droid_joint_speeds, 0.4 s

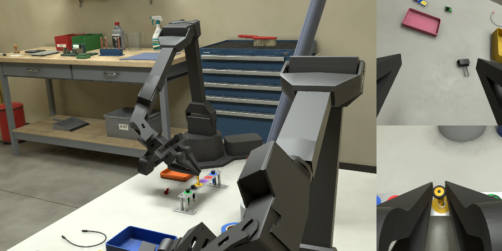R joints 47 7 129 58 70 49, 132 -155 80, -66 45 -60, 58 81 -3, 11. L joints -57 -23 135 56 82 85, 308 546 199, 64 -52 -57, -47 -85 24, 66. Camera 289 1048 551, -12 -95 -27, -99 14 -6

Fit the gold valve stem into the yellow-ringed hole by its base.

[0.02, 0.10, 0.03, 0.02, -0.10, -0.09, 0.99, 0.00, 0.00, 0.00, 0.00, 0.00, 0.00, 0.00]
